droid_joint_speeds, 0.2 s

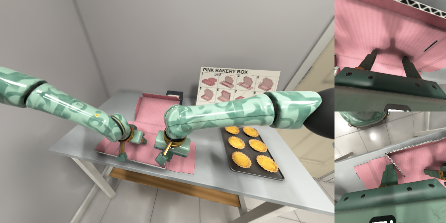R joints 113 6 -107 101 118 -76 116, 429 62 51, 1 15 -99, 3 99 15, 0. L joints -48 138 35 126 67 -57 113, 506 231 18, 47 -1 -89, 1 100 0, 70. Torso joints 230. Base. Head 12 37. Camera 196 17 458, 78 16 -60, 20 -98 0

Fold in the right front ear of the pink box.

[-0.01, -0.43, -0.08, -0.32, 0.13, -0.13, 0.11, 1.00, 0.00, 0.00, 0.00, 0.00, 0.00, 0.00, 0.00, 0.36, 0.000, 0.000, 0.000, 0.00, 0.00, 0.00]
